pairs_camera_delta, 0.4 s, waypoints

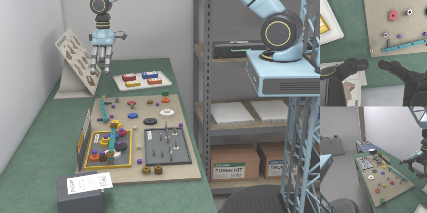R -241 -175 1744, 3 94 34, -9 34 -94, 20, tips 0 -23 158, 30 124 157, 0 20 160, -30 124 157. Base. Camera 639, -3 -93 -37

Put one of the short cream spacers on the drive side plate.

position x=-24 y=+114 z=+52 rotation rx=+0.3 ry=+17.7 rz=+7.2 grip=+1 thumb thumb_x=+0 thumb_y=+1 thumb_z=-1 index index_x=+0 index_y=+0 index_z=+0 middle middle_x=+0 middle_y=+0 middle_z=+0 ring ring_x=+0 ring_y=+0 ring_z=+0 | base forward=+0 left=+0 turn_left=+0.0
